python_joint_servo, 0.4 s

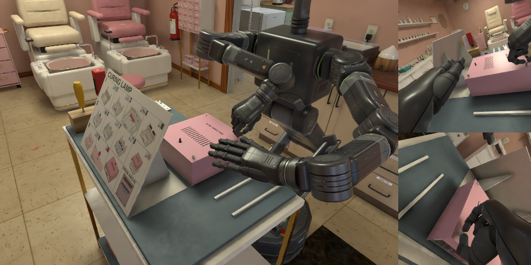R joints 104 -12 -96 91 63 -103 94, 416 125 115, 3 -28 -96, 100 1 2, 0, tips 17 35 106, 19 54 108, 7 44 64, -10 41 58, -22 41 53. L joints 79 47 -59 49 134 -88 -62, 565 294 148, -14 -50 -85, -38 82 -42, 30, tips 55 -104 74, 27 -144 97, 4 -154 102, -18 -145 98, -40 -122 85. Torso joints 240. Base. Camera 975 626 577, -52 -67 -53, -80 60 2
right.servo_j([1.819, -0.206, -1.679, 1.596, 1.105, -1.803, 1.647])
right.gripper.move(0.000)
right.move_thumb(0.017, 0.035, 0.106)
right.move_index(0.019, 0.054, 0.108)
right.move_middle(0.007, 0.044, 0.064)
right.move_ring(-0.010, 0.041, 0.058)
right.move_little(-0.022, 0.041, 0.053)
left.servo_j([1.374, 0.820, -1.033, 0.859, 2.331, -1.535, -1.080])
left.gripper.move(0.030)
left.move_thumb(0.055, -0.104, 0.074)
left.move_index(0.027, -0.144, 0.097)
left.move_middle(0.004, -0.154, 0.102)
left.move_ring(-0.018, -0.145, 0.098)
left.move_little(-0.040, -0.122, 0.085)
torso.move(0.240)
base.move(0.000, 0.000, 0.000)

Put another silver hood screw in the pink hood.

right.servo_j([1.795, -0.205, -1.675, 1.595, 1.082, -1.811, 1.644])
right.move_thumb(0.018, 0.039, 0.104)
right.move_index(0.020, 0.051, 0.106)
right.move_little(-0.021, 0.041, 0.052)
left.servo_j([1.372, 0.818, -1.033, 0.855, 2.331, -1.535, -1.083])
left.move_thumb(0.055, -0.103, 0.074)
left.move_index(0.027, -0.143, 0.097)
left.move_ring(-0.018, -0.145, 0.097)
torso.move(0.242)
